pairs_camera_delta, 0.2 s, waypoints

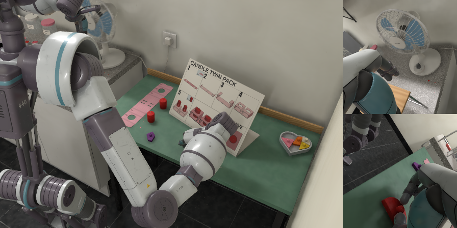R 102 155 1481, 6 51 86, -97 -17 17, 9, tips 25 37 133, 26 79 134, 9 55 93. L -395 -337 1482, 1 75 66, 28 63 -72, 119, tips 21 14 152, 30 -130 154, 6 -130 154. Base. Camera 1911, -1 -75 -66

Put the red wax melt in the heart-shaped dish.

R: position x=+0 y=+1 z=+1 rotation rx=+0.0 ry=+0.1 rz=-0.1 grip=-3 thumb thumb_x=-1 thumb_y=+4 thumb_z=+0 index index_x=+0 index_y=-2 index_z=+1 middle middle_x=+0 middle_y=-1 middle_z=-1 | L: position x=+0 y=+0 z=+0 index index_x=+0 index_y=+0 index_z=+0 middle middle_x=+0 middle_y=+0 middle_z=+0
